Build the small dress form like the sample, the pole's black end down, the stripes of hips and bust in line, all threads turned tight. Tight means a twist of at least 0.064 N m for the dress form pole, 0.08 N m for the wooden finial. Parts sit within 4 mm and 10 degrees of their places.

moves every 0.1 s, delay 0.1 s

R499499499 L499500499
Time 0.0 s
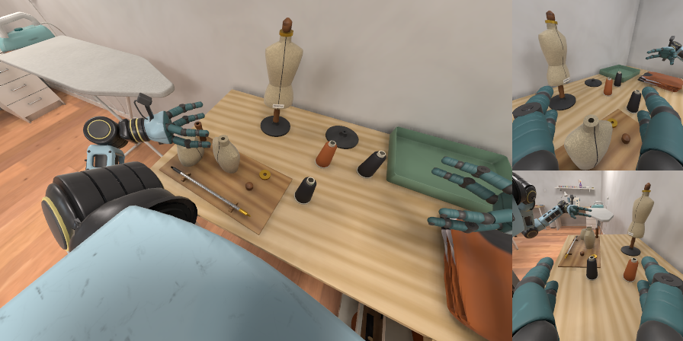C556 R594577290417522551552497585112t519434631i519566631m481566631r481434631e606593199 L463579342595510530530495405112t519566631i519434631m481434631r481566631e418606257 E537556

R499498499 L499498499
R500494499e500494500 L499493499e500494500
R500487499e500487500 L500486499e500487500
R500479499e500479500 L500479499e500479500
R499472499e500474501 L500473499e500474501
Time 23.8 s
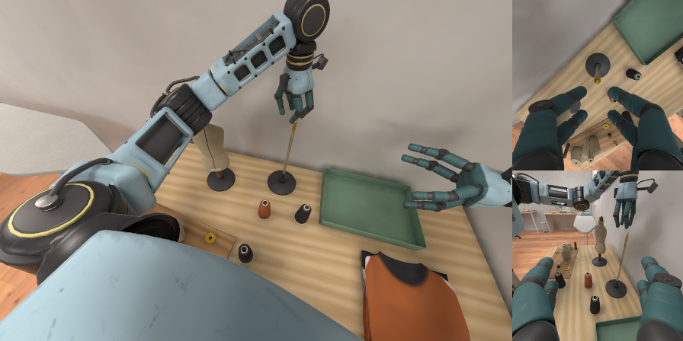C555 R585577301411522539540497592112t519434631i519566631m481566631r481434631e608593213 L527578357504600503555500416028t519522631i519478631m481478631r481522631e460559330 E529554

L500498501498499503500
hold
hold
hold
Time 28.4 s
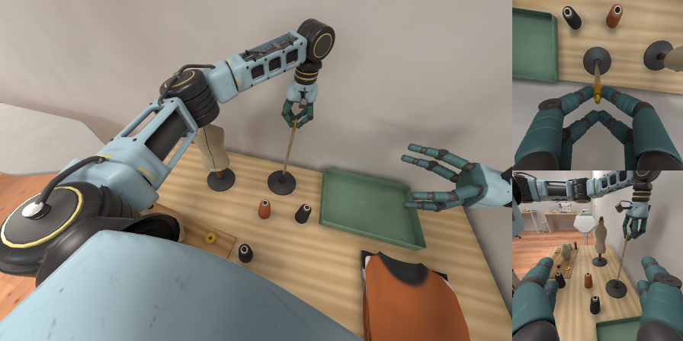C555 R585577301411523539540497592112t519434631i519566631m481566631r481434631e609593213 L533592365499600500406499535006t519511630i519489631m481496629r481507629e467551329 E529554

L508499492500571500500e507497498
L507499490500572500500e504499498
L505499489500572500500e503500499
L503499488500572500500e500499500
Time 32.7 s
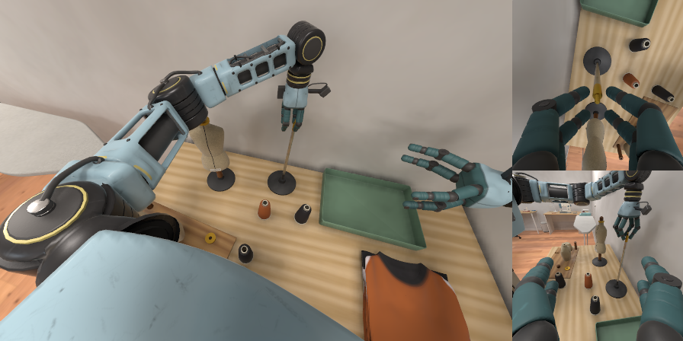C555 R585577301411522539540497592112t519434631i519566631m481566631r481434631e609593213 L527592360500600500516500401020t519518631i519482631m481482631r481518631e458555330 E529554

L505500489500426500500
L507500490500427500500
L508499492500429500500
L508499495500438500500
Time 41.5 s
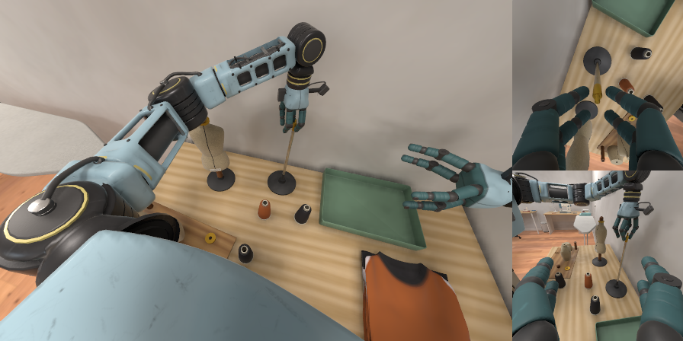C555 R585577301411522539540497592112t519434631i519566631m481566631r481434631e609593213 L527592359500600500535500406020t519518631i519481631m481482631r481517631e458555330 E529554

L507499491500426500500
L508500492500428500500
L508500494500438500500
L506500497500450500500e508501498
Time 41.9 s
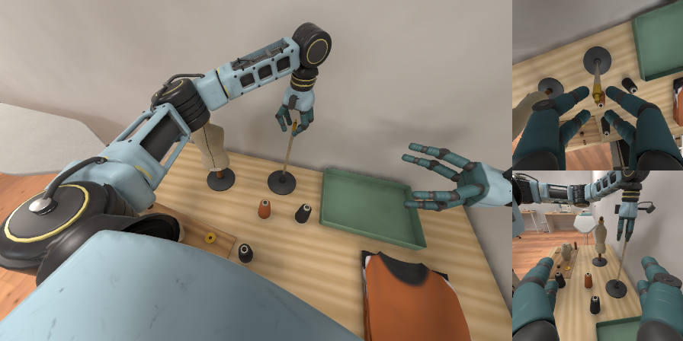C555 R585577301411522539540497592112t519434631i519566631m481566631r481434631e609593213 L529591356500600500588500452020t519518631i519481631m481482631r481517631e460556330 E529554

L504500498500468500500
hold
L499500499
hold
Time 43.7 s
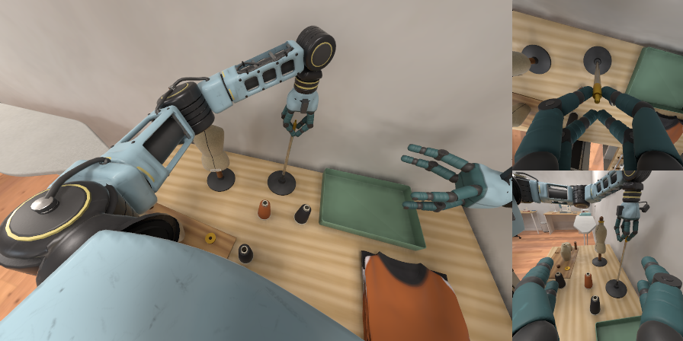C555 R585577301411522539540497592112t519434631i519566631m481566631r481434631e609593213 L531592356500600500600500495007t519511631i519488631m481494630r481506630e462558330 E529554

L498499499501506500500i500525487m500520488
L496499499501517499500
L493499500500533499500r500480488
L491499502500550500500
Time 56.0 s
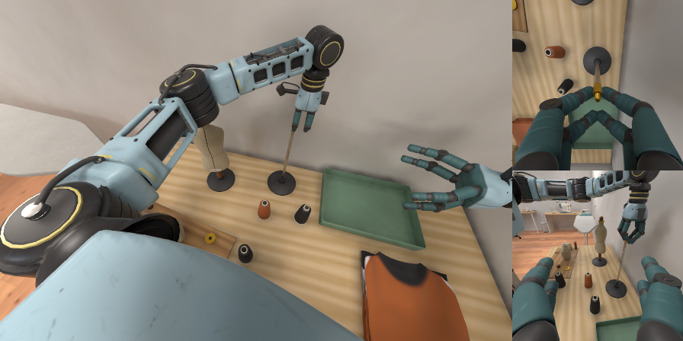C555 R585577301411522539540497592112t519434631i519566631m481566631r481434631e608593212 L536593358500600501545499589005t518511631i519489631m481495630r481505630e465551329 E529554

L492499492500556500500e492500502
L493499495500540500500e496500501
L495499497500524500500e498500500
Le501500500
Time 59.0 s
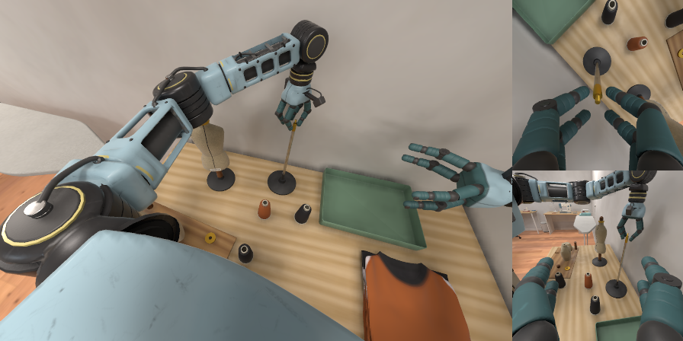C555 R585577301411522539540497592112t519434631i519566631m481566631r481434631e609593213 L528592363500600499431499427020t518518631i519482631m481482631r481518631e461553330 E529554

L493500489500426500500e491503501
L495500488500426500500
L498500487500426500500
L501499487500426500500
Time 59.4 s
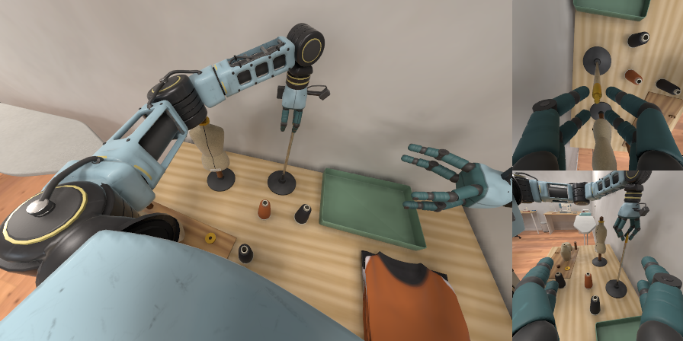C555 R585577301411522539540497592112t519434631i519566631m481566631r481434631e609593213 L527593361500600500495500400020t518518631i519482631m481482631r481518631e458554330 E529554

L503499488500426500500
L505499489500426500500e504503499
L507500490500426500500
L509499492500428500500
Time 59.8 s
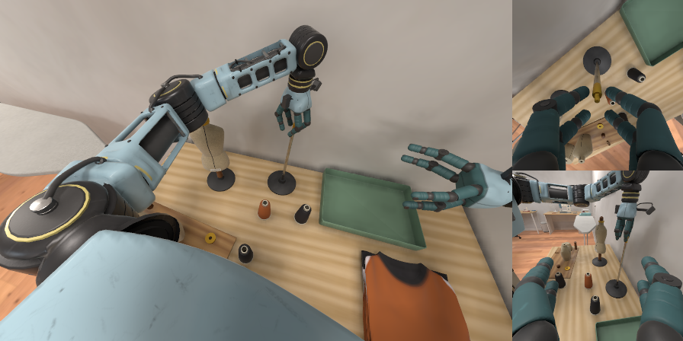C555 R585577301411522539540497592112t519434631i519566631m481566631r481434631e609593213 L528592357500600500576500436020t518518631i519482631m481482631r481518631e458556330 E529554

L508500495500438500500
L507499497500450500500
L504500498500468500500
hold
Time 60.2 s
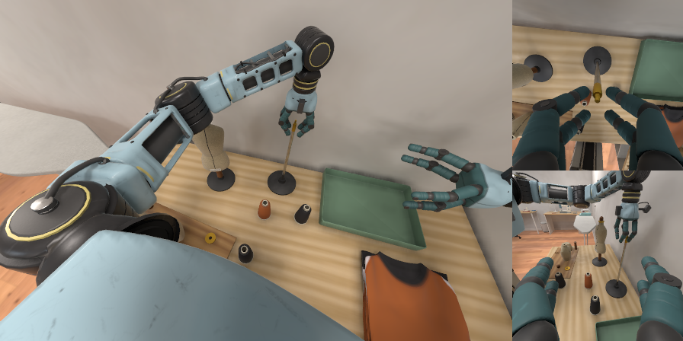C555 R585577301411522539540497592112t519434631i519566631m481566631r481434631e609593213 L531592356500600500600500490020t518518631i519482631m481482631r481518631e461558330 E529554

L499500499
hold
hold
hold
Lt500495500i500506500m500504500r500495500
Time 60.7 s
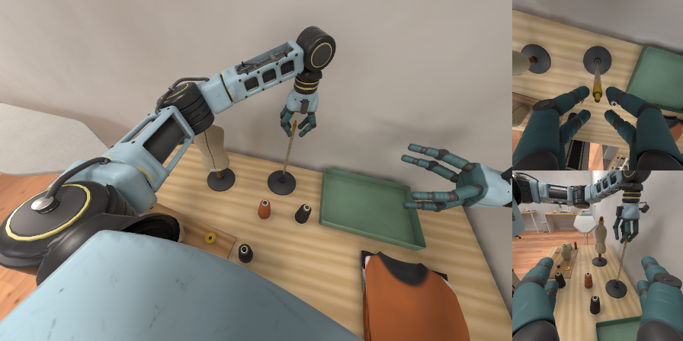C555 R585577301411522539540497592112t519434631i519566631m481566631r481434631e609593213 L531593356500600500600500496020t518518631i519482631m481482631r481518631e462558330 E529554

hold
Lt500495500i500506500m500504500
Lt500495500i500506500m500504500r500495500
Lt500495500i500501499m500504500
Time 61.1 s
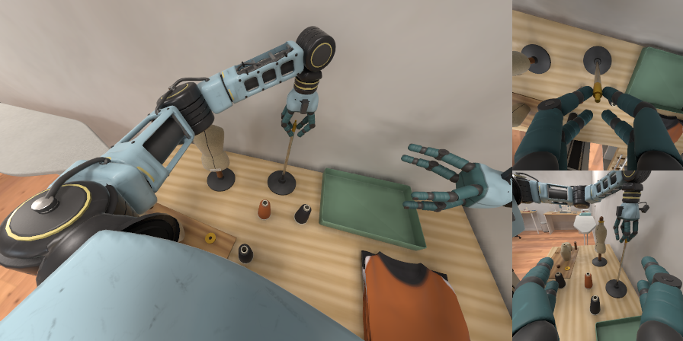C555 R585577301411522539540497592112t519434631i519566631m481566631r481434631e609593213 L531593356500600500600500496009t518513631i519487632m481487631r481513631e462558330 E529554

Lt500500499i500501499m500504500r500495500
Lt500501499m500504500r500495500
Lm500504500r500495500
Lm500504500r500496500
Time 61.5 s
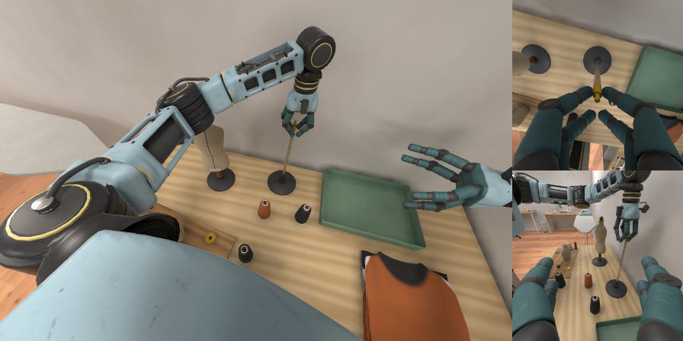C555 R585577301411522539540497592112t519434631i519566631m481566631r481434631e609593213 L531593356500600500600500496010t518513631i519487631m481491631r481508631e462558330 E529554

Lm500505500r500497500
Lt500490496i500517492m500515492r500485492
Lt500479489i500532481m500530480r500470479
Lt500472482i500541468m500538466r500461465
Lt500473483i500540469m500537468r500462467
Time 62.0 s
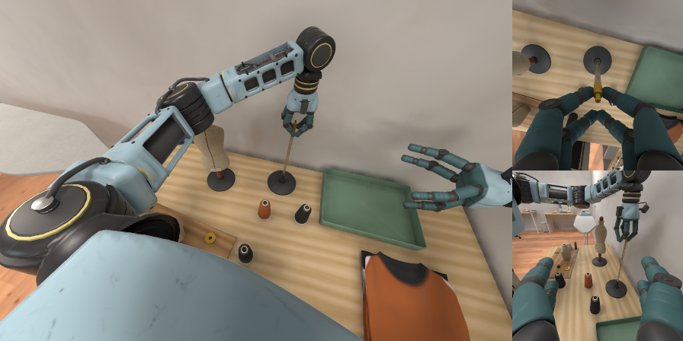C555 R585577301411522539540497592112t519434631i519566631m481566631r481434631e609593213 L531593356500600500600500496006t518511630i519489630m481495630r481505631e462558330 E529554

L498498499501506500500
L496498500501516500500t500476486i500537473m500534472r500465471
L494498501501532499500t500481490i500531480m500528480r500471479
L491498502500548499500t500487494i500523487m500521487r500478486e493495502
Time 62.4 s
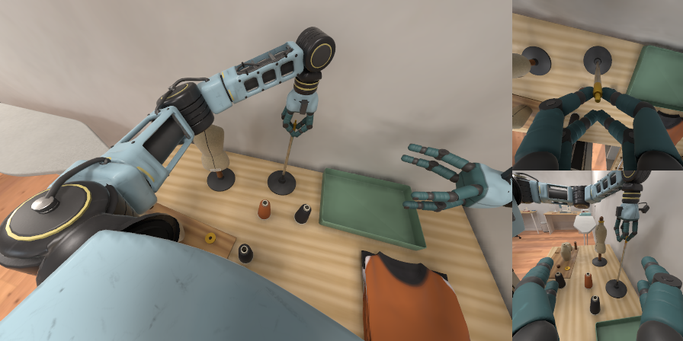C555 R585577301411522539540497592112t519434631i519566631m481566631r481434631e609593213 L531593356500600500599500486005t518510629i519489630m481495630r481504630e461558330 E529554

L490499503500560499500t501486493i500525486m500522486r500477485e492495502
L490499505500567500500t501483492i500529483m500526483r500473482e492494501
L492499508500570500500t500480489i500532479m500530478r500470477e497494501
L494499509500571500500t500477487i500536475m500533474r500466473e500493501
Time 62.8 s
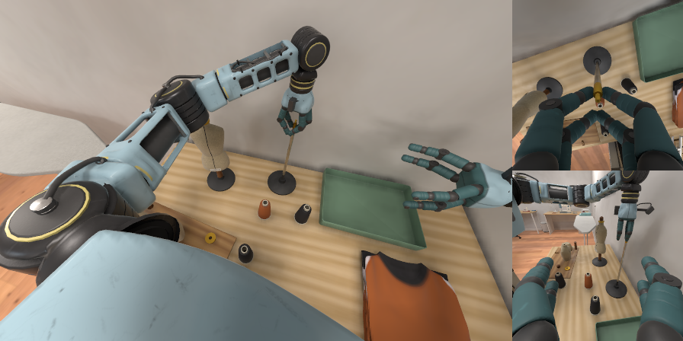C555 R585577301411522539540497592112t519434631i519566631m481566631r481434631e609593213 L528593357500600500578500437005t519511630i519489630m481494630r481504630e459557330 E529554

L496499510500571500500t500475485i500538471m500536470r500464469
L497499510500571500500t500474484i500540469m500537468r500463467
L499499510500571499500
L502499509500571499500
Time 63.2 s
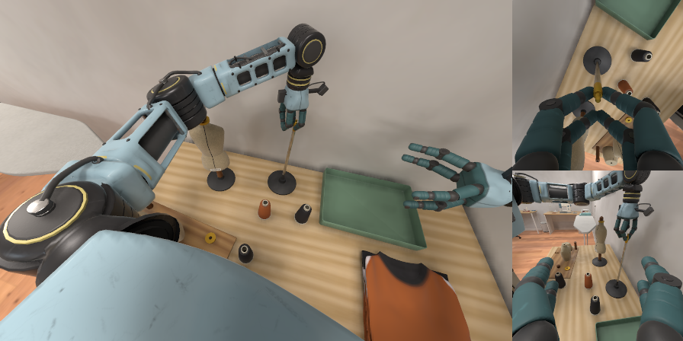C555 R585577301411523539540497592112t519434631i519566631m481566631r481434631e609593213 L527592360500600500502500400005t519510629i519490630m481495630r481504630e458554330 E529554

L504499509500571500500
L507498507500571500500
L508498506500571500500e515492498
L509499504500570500500e515491498
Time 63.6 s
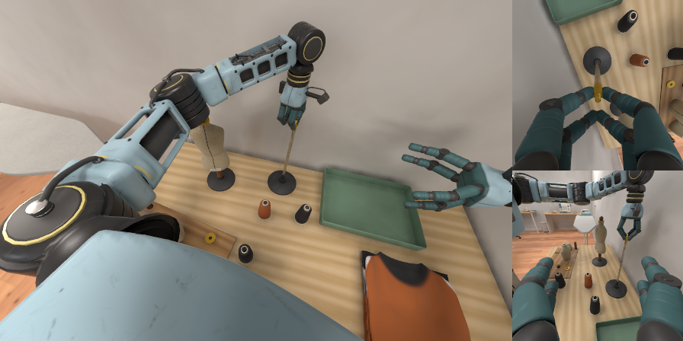C555 R585577301411523539540497592112t519434631i519566631m481566631r481434631e609593212 L528592363500600499438499421004t519510629i519490630m481495630r481504630e461553330 E529554

L510499502500571500500
L510499500500571500500
L510499498500565500500
L508499496500555500500
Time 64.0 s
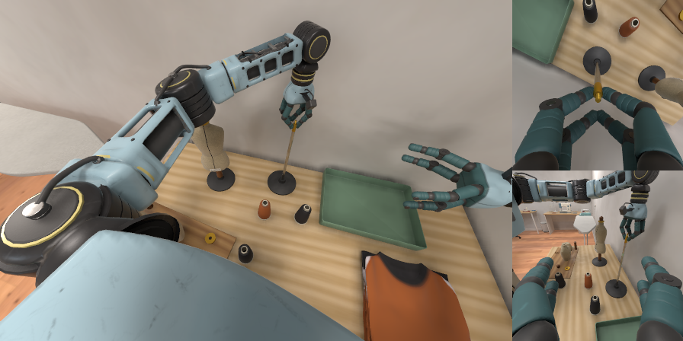C555 R585577301411522539540497592112t519434631i519566631m481566631r481434631e609593212 L531593365499600500400499497004t519511629i519490630m481495630r481504630e465551329 E529554

L505499496500539500500
L502498496500523500500
hold
hold
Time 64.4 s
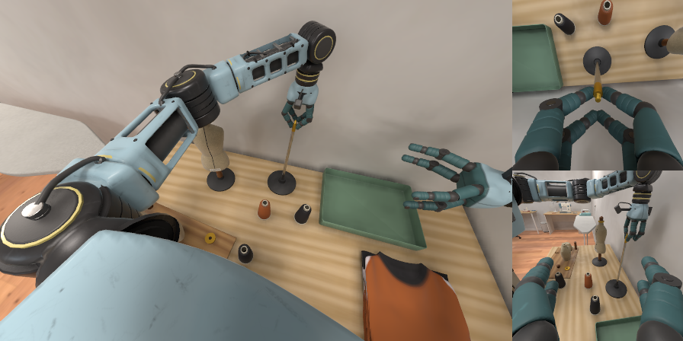C555 R585577301411522539540497592112t519434631i519566631m481566631r481434631e609593212 L533593365499600500407499537004t519511629i519490630m481495630r481504630e466551329 E529554

hold
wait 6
Lt500486493i500523487m500521487r500478486
Lt500501500i500501500m500499500r500499500
Lt500502500i500498500m500498500r500502500
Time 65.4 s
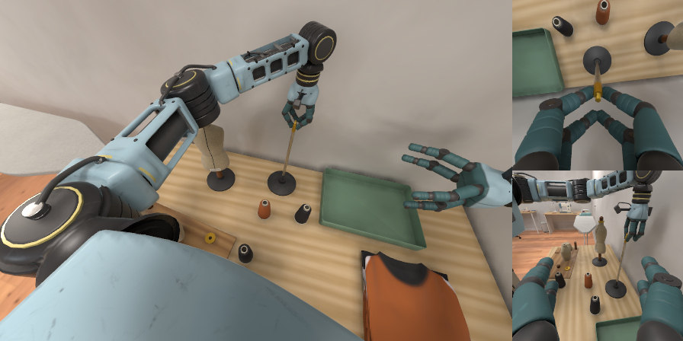C555 R585577301411522539540497592112t519434631i519566631m481566631r481434631e609593213 L533593365499600500408499539005t519511630i519490630m481494630r481504630e466551329 E529554

L498498499t500504500i500496500m500497500r500504500
Lt500510500i500490499m500488500r500515500
Lt500511500i500489499m500487500
Lt500505501i500493500r500512500
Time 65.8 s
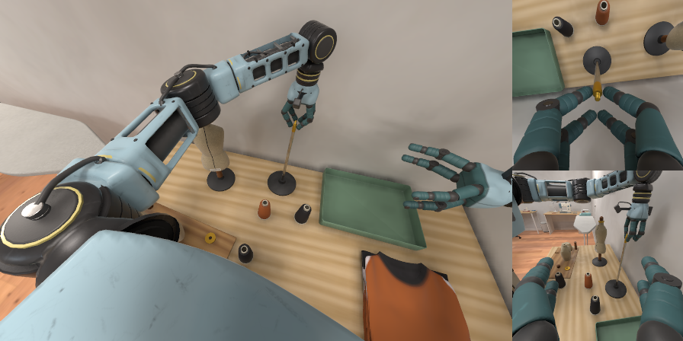C555 R585577301411522539540497592112t519434631i519566631m481566631r481434631e609593213 L533592365499600500408499539020t519519630i519483631m481487631r481513631e467551329 E529554

Lr500506500
Lt500499501
Lm500498500
L499501499
hold
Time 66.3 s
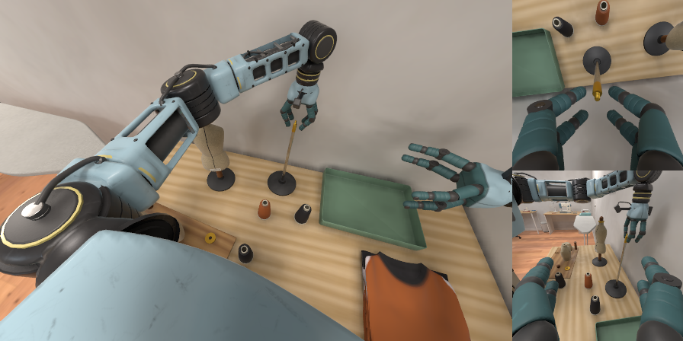C555 R585577301411522539540497592112t519434631i519566631m481566631r481434631e609593213 L533592365499600500408499539028t519522631i519477631m481478631r481521631e467551329 E529554

hold
hold
hold
L498487499t499511500i500490500m500490500r500511500
L498474499
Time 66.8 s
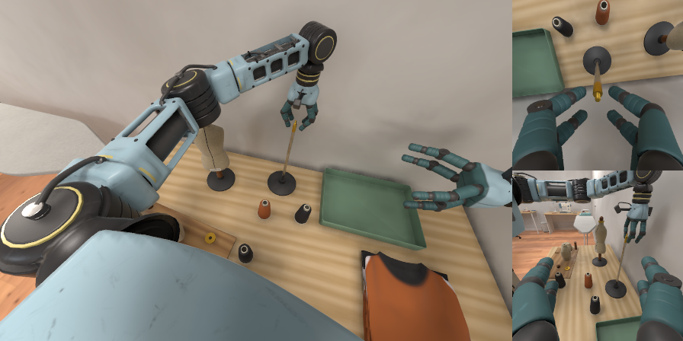C555 R585577301411522539540497592112t519434631i519566631m481566631r481434631e609593213 L533593365499600500408499539028t519522631i519477631m481478631r481522631e467551329 E529554

L499464499t500508500
L497463498r500504500
L487467494500500499500e490486501
L474472489501499497500e469490506
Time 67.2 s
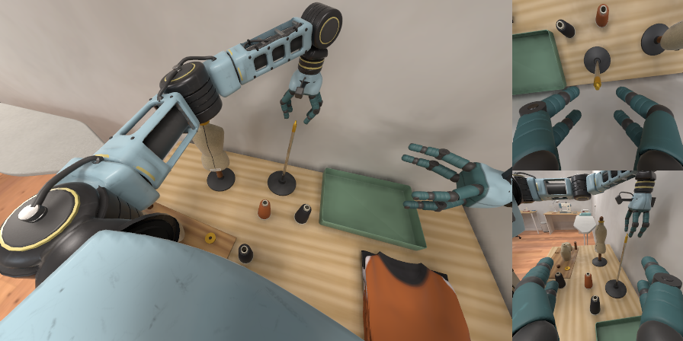C555 R585577301411522539540497592112t519434631i519566631m481566631r481434631e609593213 L533582365499600500408499539047t519532631i519468631m481468631r481532631e468546329 E529554

L457474483501499495500e446489508
L443475479500498495500e430485504
L434478476499499495500e424489499
L430482474498499496500e425495493
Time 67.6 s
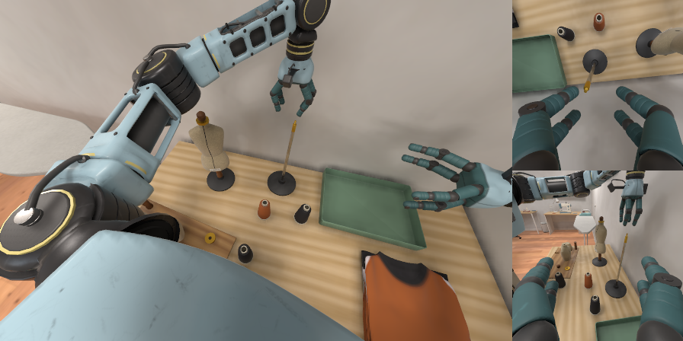C555 R585577301411522539540497592112t519434631i519566631m481566631r481434631e609593213 L521574360504600502408503538048t519532631i519468631m481468631r481532631e447542330 E529554

L428489474497499497500
L427494476496500498500
L426501478495500499500
L426505479495501499500
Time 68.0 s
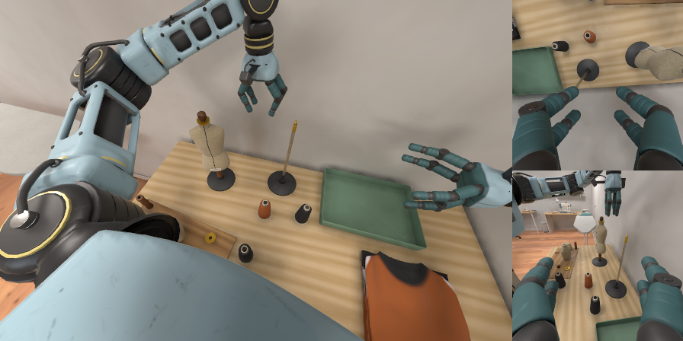C555 R585577301411522539540497592112t519434631i519566631m481566631r481434631e609593213 L499570352509600500408508538048t519532631i519468631m481468631r481532631e425543325 E529554

L426511480495501500500
L427515481495502501500
L428520482494502503500
L430524484493503504500
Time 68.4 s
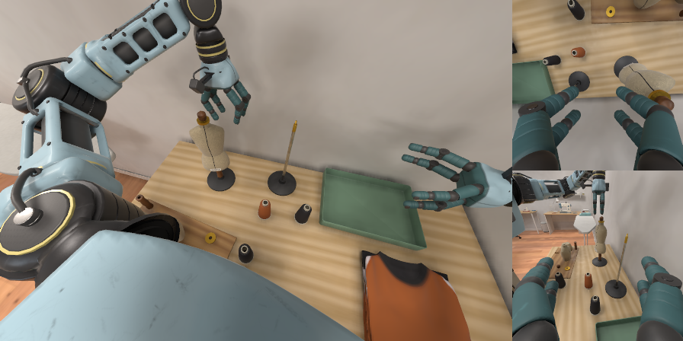C555 R585577301411522539540497592112t519434631i519566631m481566631r481434631e609593213 L479573347510599496408511538048t519532631i519468631m481468631r481532631e410546317 E529554

L431529485492503504500
L432532486492504505500
L434535488492504506500
L436537489492504506500
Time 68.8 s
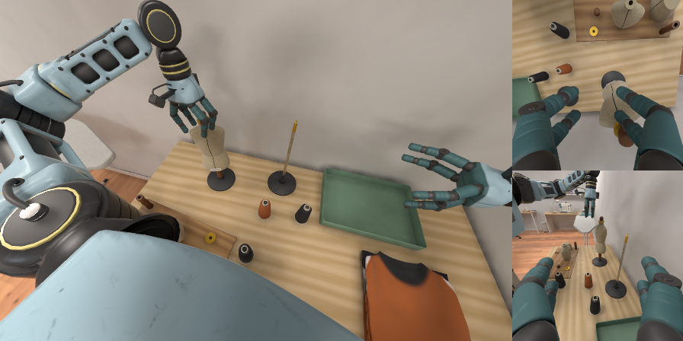C555 R585577301411523539540497592112t519434631i519566631m481566631r481434631e609593213 L454583342505599487409510541048t519532631i519468631m481468631r481532631e393549299 E529554

L438540490491505507500
L439543491491505508500
L440545492490506509500
L442547493490506509500
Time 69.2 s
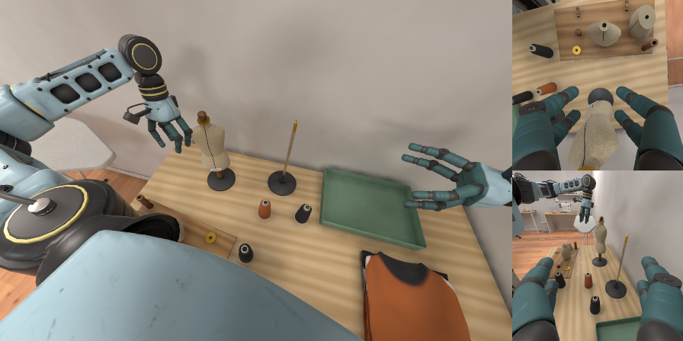C555 R586577302411523539540497592112t519434631i519566631m481566631r481434631e610593213 L434596339498597477411508545048t519532631i519468631m481468631r481532631e388548290 E529554

L444550495489506510500
L446552496488507511500
L449555497487507512500
L452557499486508513500
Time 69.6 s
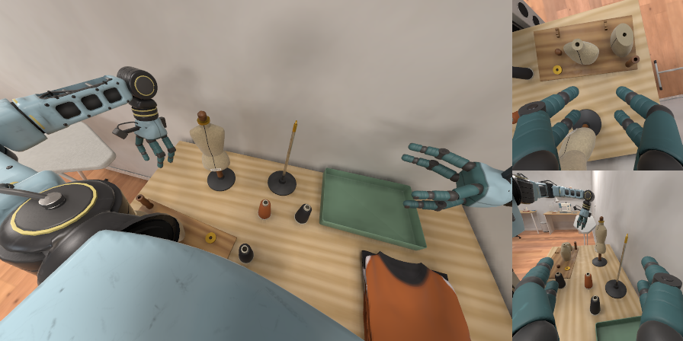C555 R586577302411523539540497592112t519434631i519566631m481566631r481434631e610593213 L419609337488594467413506549048t519532631i519468631m481468631r481532631e388548289 E529554

L455559500485508514500
L459560502484509515500
L464559503483509516500
L470558505483509517500e536532545
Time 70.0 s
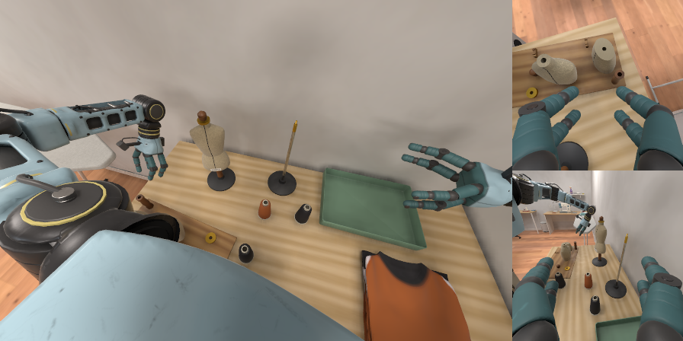C555 R586577302411523539540497592112t519434631i519566631m481566631r481434631e610593213 L403628337473584453417504555048t519532631i519468631m481468631r481532631e392552297 E529554

L478554506483509517500e545537547
L484549508484508517500
L490539508486507515500
L495531506489506513500
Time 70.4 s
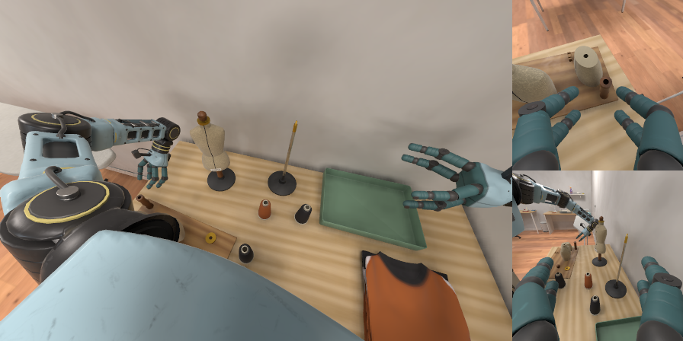C555 R585577301411523539540497592112t519434631i519566631m481566631r481434631e610593213 L394647338453564439422502562048t519532631i519468631m481468631r481532631e408566314 E529554

L499519504
hold
hold
L501500499500501501500
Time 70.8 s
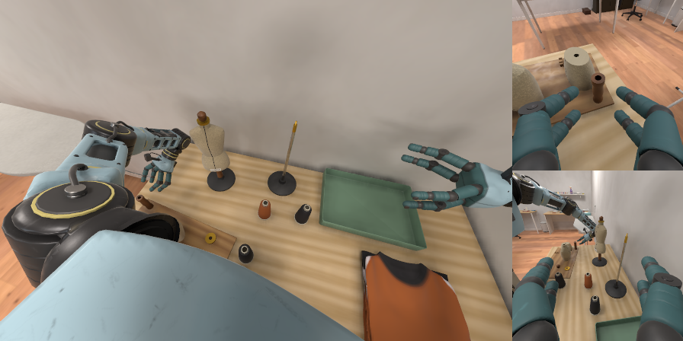C555 R585577301411523539540497592112t519434631i519566631m481566631r481434631e609593213 L392653339446555436424500565048t519532631i519468631m481468631r481532631e416572317 E529554

hold
hold
L500500499500500500500
hold
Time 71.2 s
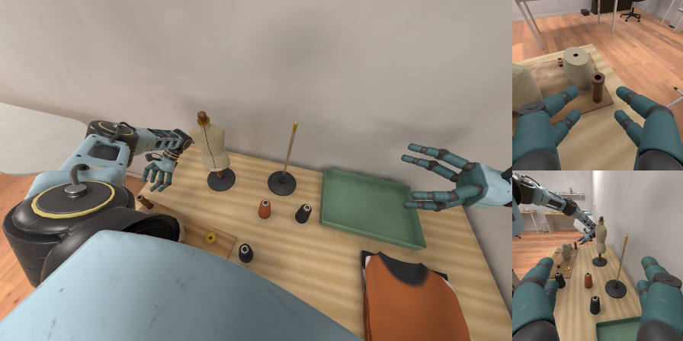C555 R585577301411523539540497592112t519434631i519566631m481566631r481434631e609593213 L393653340445554437425500566048t519532631i519468631m481468631r481532631e416573317 E529554

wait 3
L501499499
L502499499
hold
hold
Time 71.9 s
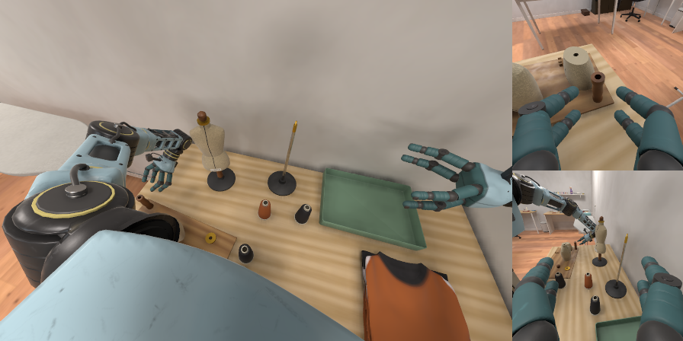C555 R585577301411523539540497592112t519434631i519566631m481566631r481434631e609593213 L393654340445554437425500566048t519532631i519468631m481468631r481532631e416573317 E529554

hold
L495506493
L489514487
L483523481
L481526479
